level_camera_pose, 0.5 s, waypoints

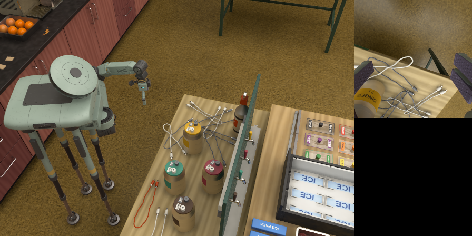R -268 1553 1574, 0 100 0, -4 0 100, 120. Base. Camera 1822, -3 75 67, 100 4 0
R433888643500600500496500600120 B500500500

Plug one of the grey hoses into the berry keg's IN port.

B534500500
